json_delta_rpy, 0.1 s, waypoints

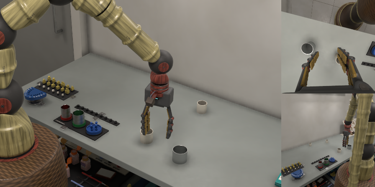R 414 -342 96, -1 2 -100, -23 97 2, 72. Base. Camera -763 -1096 1063, 71 50 -50, 58 -82 0

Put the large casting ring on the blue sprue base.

{"arm": {"position": {"x": 8.9, "y": -89.2, "z": -7.5}, "rotation": {"roll": -1.4, "pitch": -0.1, "yaw": 0.0}}, "base": {"forward": 0.6, "left": 0.0, "turn_left": 0.0}}
